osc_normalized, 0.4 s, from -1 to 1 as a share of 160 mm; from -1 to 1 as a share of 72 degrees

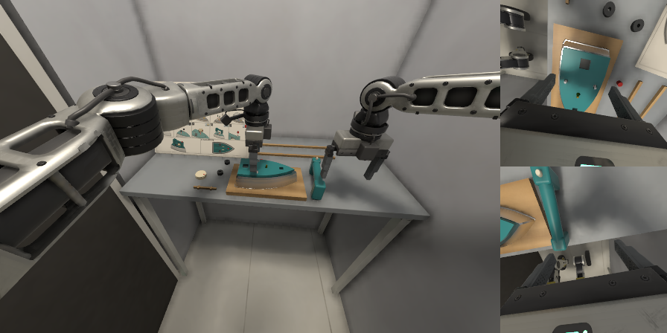R 499 -226 113, 0 0 -100, 3 -100 0, 110. L 573 31 101, 0 0 -100, 100 -4 0, 100. Base. Camera 126 7 412, 79 7 -61, 9 -100 0

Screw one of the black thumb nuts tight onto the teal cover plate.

[0.000, 0.000, 0.000, 0.000, 0.000, 0.000, -1.00, 0.093, 0.507, -0.040, -0.001, -0.002, -0.067, -0.82, 0.000, 0.000, 0.000]
